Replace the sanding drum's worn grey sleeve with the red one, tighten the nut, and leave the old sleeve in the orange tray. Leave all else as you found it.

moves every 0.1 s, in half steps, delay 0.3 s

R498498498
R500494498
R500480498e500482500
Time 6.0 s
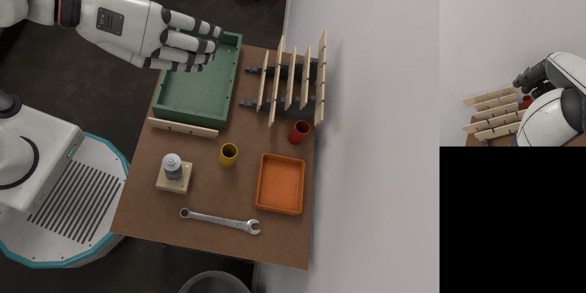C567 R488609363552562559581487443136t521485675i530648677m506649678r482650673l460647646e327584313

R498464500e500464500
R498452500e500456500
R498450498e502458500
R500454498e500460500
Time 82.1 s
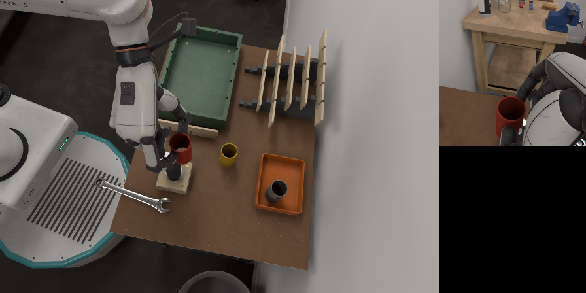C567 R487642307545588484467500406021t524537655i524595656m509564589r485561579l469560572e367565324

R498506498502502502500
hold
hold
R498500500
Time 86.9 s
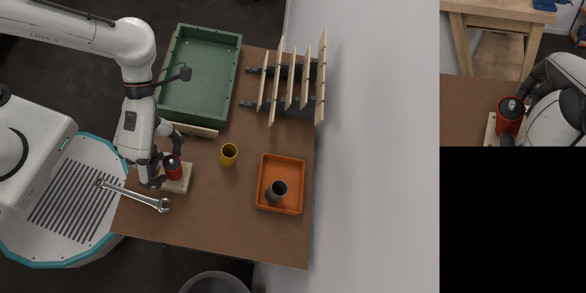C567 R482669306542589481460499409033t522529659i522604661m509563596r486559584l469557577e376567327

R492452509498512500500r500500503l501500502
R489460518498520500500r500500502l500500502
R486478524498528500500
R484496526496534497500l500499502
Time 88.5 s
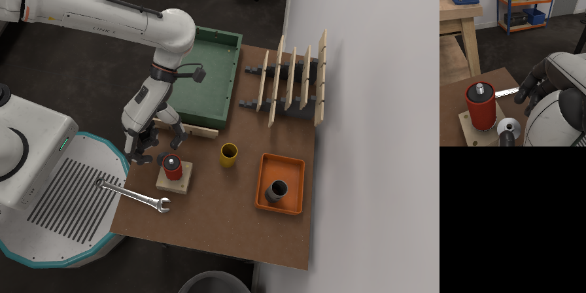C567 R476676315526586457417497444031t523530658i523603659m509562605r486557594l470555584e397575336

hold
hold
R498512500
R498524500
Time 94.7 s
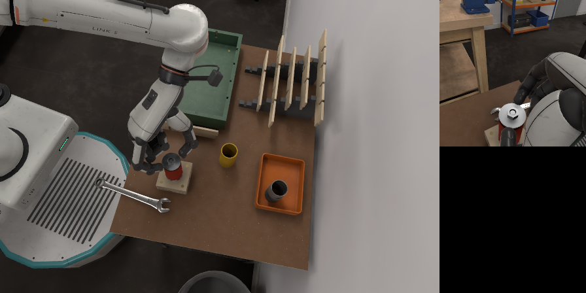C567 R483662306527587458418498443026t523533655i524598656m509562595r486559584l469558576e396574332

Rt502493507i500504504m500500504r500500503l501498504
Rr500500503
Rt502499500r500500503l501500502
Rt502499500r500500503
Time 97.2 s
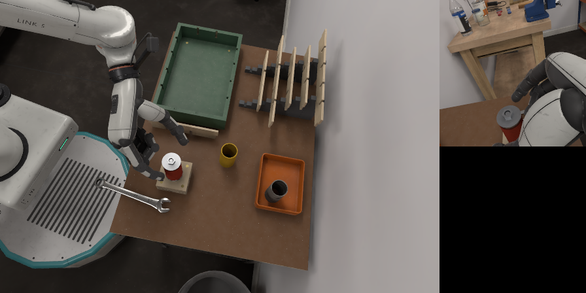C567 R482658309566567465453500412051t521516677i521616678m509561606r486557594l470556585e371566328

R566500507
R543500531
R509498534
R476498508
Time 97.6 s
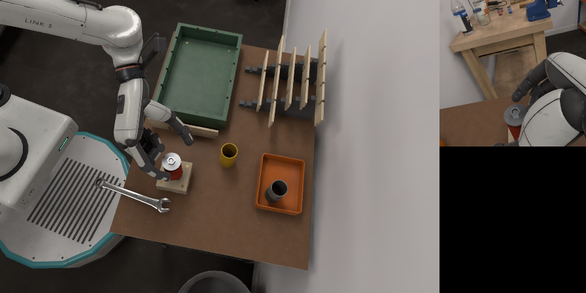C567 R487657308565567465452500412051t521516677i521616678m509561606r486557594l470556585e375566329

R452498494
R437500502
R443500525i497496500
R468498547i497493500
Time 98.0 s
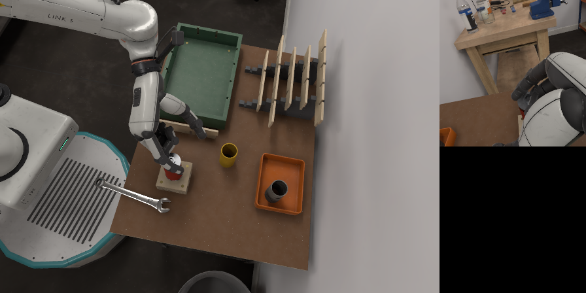C567 R492657313565567464452500412052t521516677i523619678m509561606r486557594l470556585e379568331

R475500540i499491500
R468500507i500490500
R479500468i501493500
R513498435i501501500
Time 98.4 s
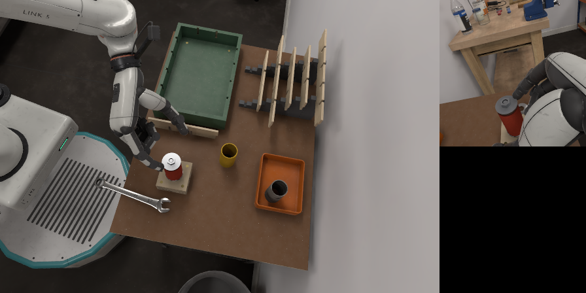C567 R481657317566567465453500412055t521516677i520623678m509561606r486557594l470556585e373566330

R549500437i501503500
R573500465500502500500i501504500
R568498503
R543498533
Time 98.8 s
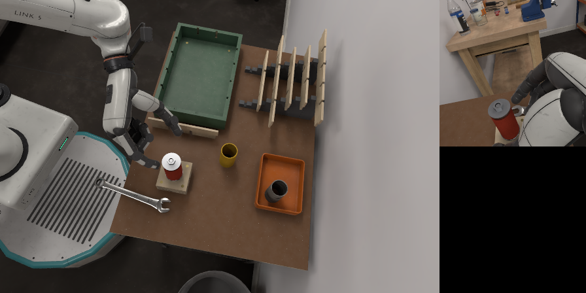C567 R479657313566567465453500412050t521516677i521612678m509561606r486557594l470556585e370565328

R509498534
R478498509
R452500494
R437500502i497499500
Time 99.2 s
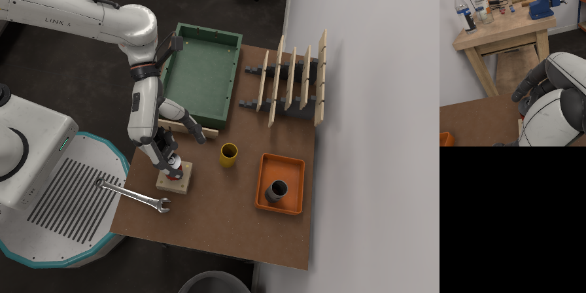C567 R493658313565567464451500413052t521516677i522617678m509561606r486557594l470556585e381568332

R443500525
R468500547i497494500
R477500541i499493500
R468500509i500491500
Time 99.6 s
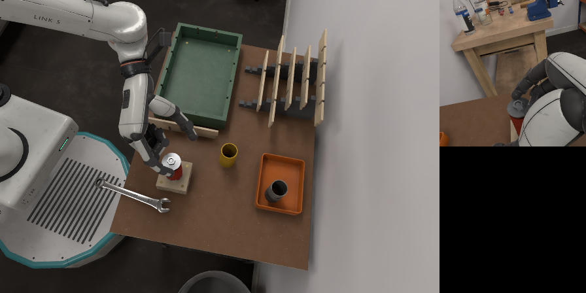C567 R485658312566566464452500412054t521516677i523621678m509561606r486557594l470556585e375566330

R479500468
R512498437i501500500
R549500439i501503500
R573500465
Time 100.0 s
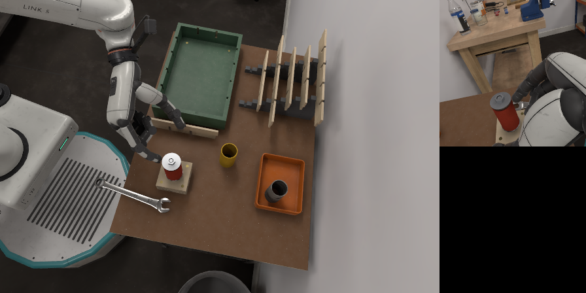C567 R478658319565566464452500412051t521516677i520615678m509561606r486557594l470556585e371566330

R569498501
R545498534
R511498534
R478498509
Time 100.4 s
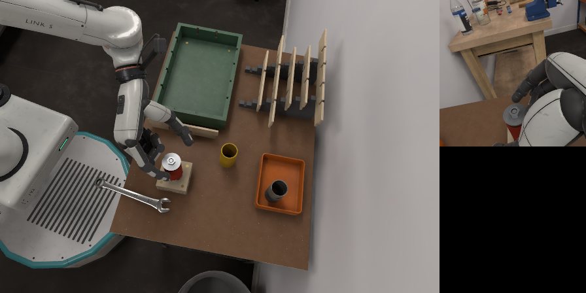C567 R487658308565567464452500412051t521516677i521616678m509561606r486557594l470556585e375567329

R452500496i499496500
R437500504i498496500
R445500525
R468498547i498492499
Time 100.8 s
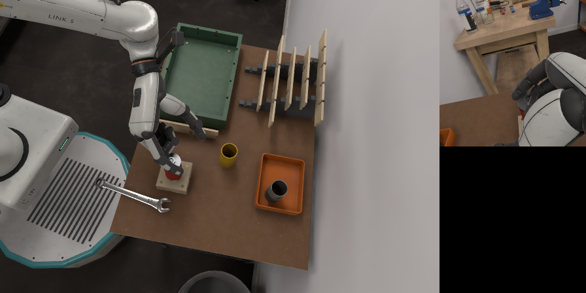C567 R492658313565567464452500412053t521516677i523619678m509561606r486557594l470556585e380568331

R477498541i499491499
R470500509i500490499
R479500468
R513498435i501502501
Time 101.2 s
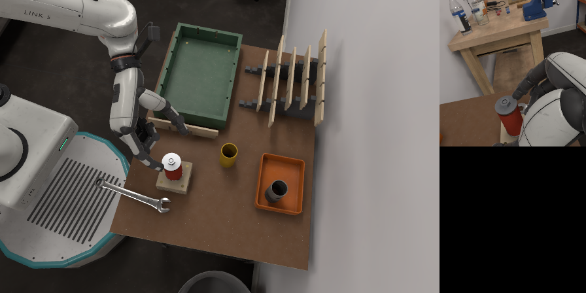C567 R481658317566566464452500412054t521516677i520622678m509561606r486557594l470556585e373566330

R528500438i501504501
R515500468
hold
Ri500501500
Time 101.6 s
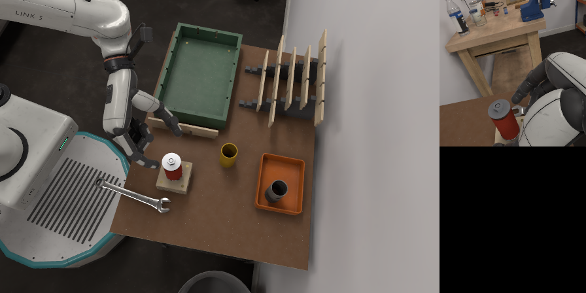C567 R479658312566566464452500412050t521516677i520613677m509561606r486557594l470556585e370565328

hold
R520500499
R555500497
R566500507
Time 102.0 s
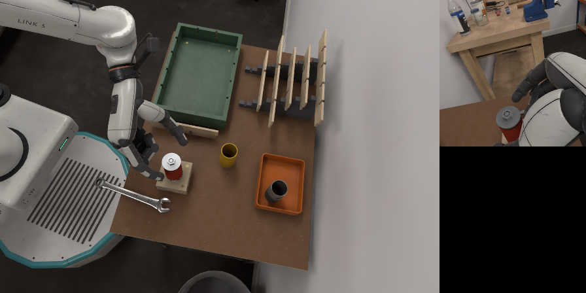C567 R482658309565567464452500412051t521516677i521616678m509561606r486557594l470556585e371566328

R547500532
R511498532
R476498508
R450498494
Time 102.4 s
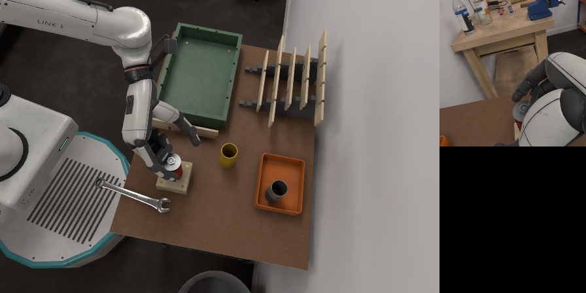C567 R491658309565567464451500413051t521516677i521616678m509561606r486557594l470556585e379567330

R437500500
R443502523i497497499
R468500547
R477500541i499492500
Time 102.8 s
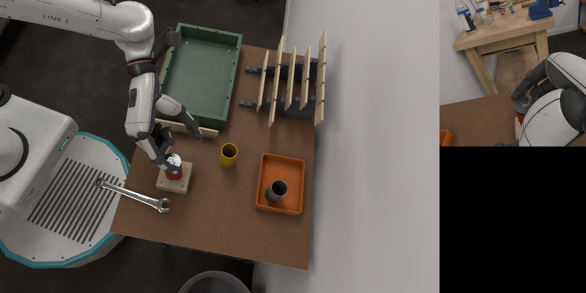C567 R487658312566566464452500412053t521516677i523620678m509561606r486557594l470556585e375566330

R468500509i500491500
R479500468i501493500
R511498435i501500500
R549500437i501503500
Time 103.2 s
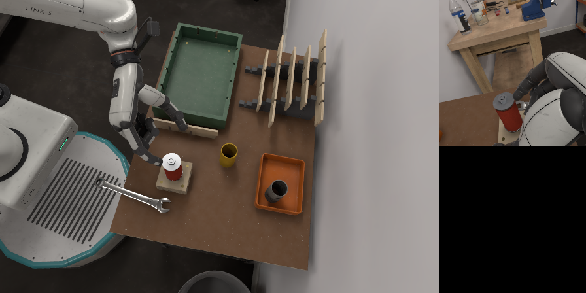C567 R480658319566566464452500412053t521516677i520619678m509561606r486557594l470556585e373566331

R573500465
R568498503
R545498534
R509498534
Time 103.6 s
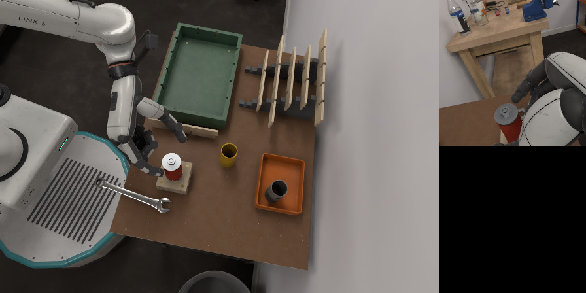C567 R483658309566567464452500412050t521516677i521615678m509561606r486557594l470556585e372566328

R476498508
R452500494
R439502502i498500500
R445502523i497497500
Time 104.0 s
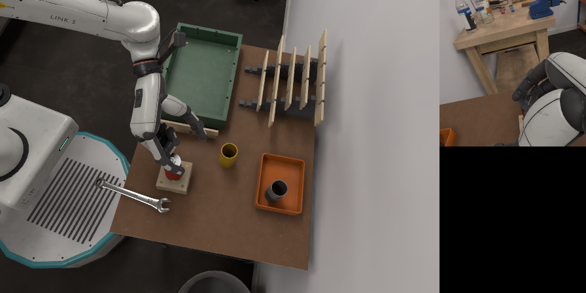C567 R493658313565567464452500413052t521516677i522618678m509561606r486557594l470556585e381568332

R468500547i497494500
R477500541i498492500
R468500509i500491500
R479500468i501494500
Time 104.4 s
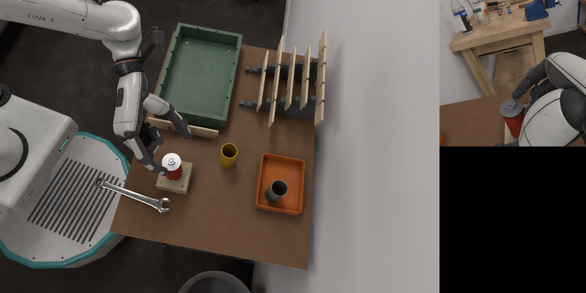C567 R483658314566566464452500412054t521516677i522622678m509561606r486557594l470556585e373566330

R513500435i501501500
R549500437
R573500465i501503500
R568498503
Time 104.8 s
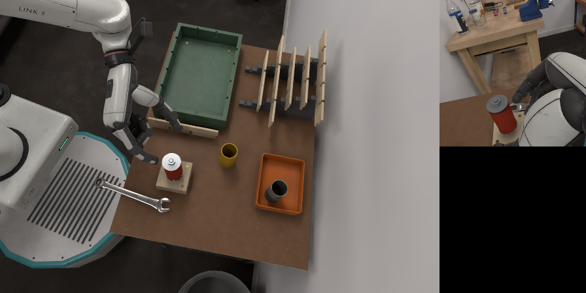C567 R478658317566566464452500412050t521516677i520614678m509561606r486557594l470556585e370566329

R545498534
R511498534
R478498509
R452500494
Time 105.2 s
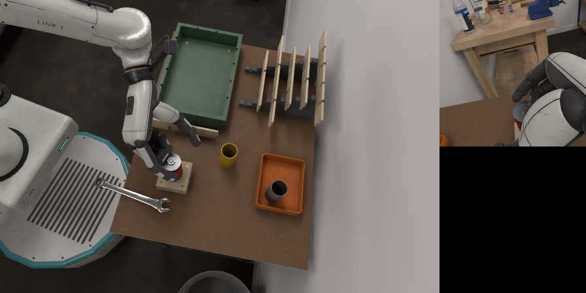C567 R491658309565567464452500412051t521516677i521616678m509561606r486557594l470556585e379567330

R437500502i497498500
R443500525
R466500547i497493500
R477500541i499492500
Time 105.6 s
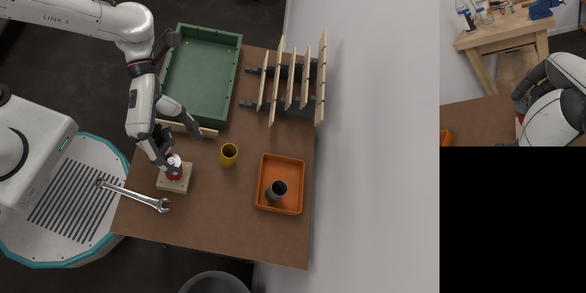C567 R489658312566566464452500412053t521516677i524620678m509561606r486557594l470556585e377567331

R470500509i500491500
R481500468i501495500
R513500435i501501500
R528500438i501503500
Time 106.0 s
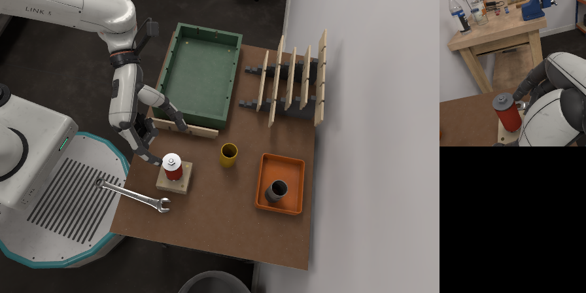C567 R480658319566566464452500412052t521516677i520618678m509561606r486557594l470556585e373566331

R515498468
hold
hold
hold
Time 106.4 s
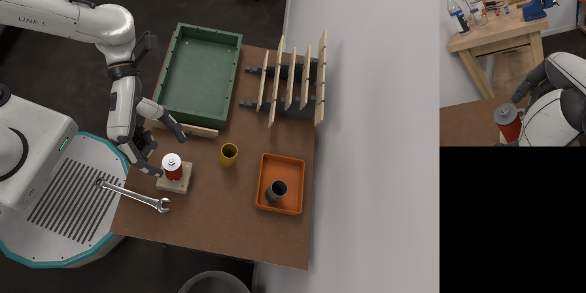C567 R481658309565567464452500412051t521516677i521615678m509561606r486557594l470556585e371566328

R537500496
R569500499
R562502518
R528500537
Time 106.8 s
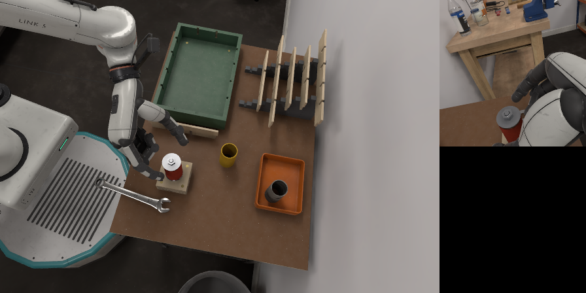C567 R482658309565567464452500412051t521516677i521616678m509561606r486557594l470556585e371566328

R492498523
R464498498
R444498497
R439498512i498495500
